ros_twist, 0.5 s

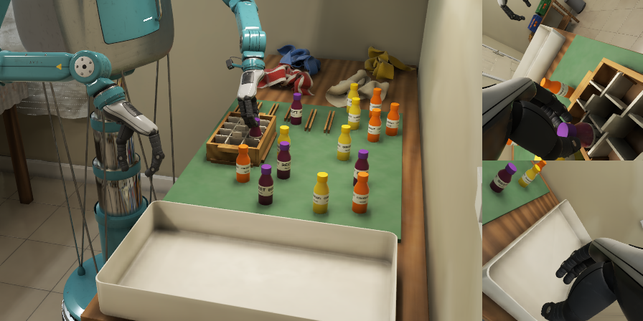R 463 -327 1001, 9 -24 -97, 94 35 0, 42, tips 15 18 124, 21 75 126, 4 75 126. L 397 173 917, 23 9 -97, -35 94 0, 24, tips 15 -26 124, 22 -64 126, 4 -65 125. Base. Camera 1270 -1045 1560, -53 71 -46, 80 60 0

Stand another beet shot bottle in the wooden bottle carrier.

right_twist: {linear: {x: 0.000, y: 0.000, z: 0.000}, angular: {x: 0.00, y: 0.00, z: 0.00}}
right_gripper: {position: 0.042}
right_thumb: {thumb_x: 0.000, thumb_y: 0.000, thumb_z: 0.000}
right_index: {index_x: 0.000, index_y: 0.000, index_z: 0.000}
right_middle: {middle_x: 0.000, middle_y: 0.000, middle_z: 0.000}
left_twist: {linear: {x: 0.051, y: -0.023, z: 0.059}, angular: {x: 0.00, y: 0.00, z: 0.00}}
left_gripper: {position: 0.042}
left_thumb: {thumb_x: 0.000, thumb_y: 0.012, thumb_z: 0.000}
left_index: {index_x: 0.000, index_y: -0.017, index_z: 0.000}
left_middle: {middle_x: 0.000, middle_y: -0.015, middle_z: 0.002}
cmd_vel: {linear: {x: 0.000, y: 0.000}, angular: {z: 0.000}}
